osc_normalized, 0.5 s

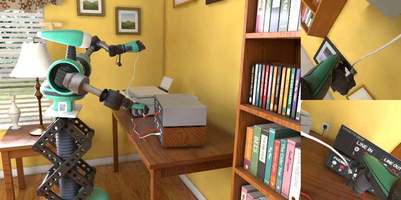R 492 60 885, 39 18 -90, 92 4 40, 2, tips 17 34 106, 19 56 109, 7 45 62, -10 43 56, -22 42 51. L 492 191 1353, 69 69 23, -71 71 1, 1, tips 17 -34 106, 18 -57 108, 7 -45 64, -10 -43 57, -21 -42 52. Base. Camera 315 -1656 1380, 12 97 -22, 99 -12 0

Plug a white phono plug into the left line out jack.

[0.005, -0.080, 0.063, -0.420, -0.117, 0.370, 1.00, 0.000, 0.000, 0.000, 0.000, 0.000, 0.000, 0.000, 0.000, 0.000, 0.000, 0.000, 0.000, 0.000, 0.000, 0.000, 0.023, 0.222, -0.313, -0.092, 0.171, -0.394, 1.00, 0.000, 0.000, 0.000, 0.000, 0.000, 0.000, 0.000, 0.000, 0.000, 0.000, 0.000, 0.000, 0.000, 0.000, 0.000, 0.000, 0.000, 0.000]
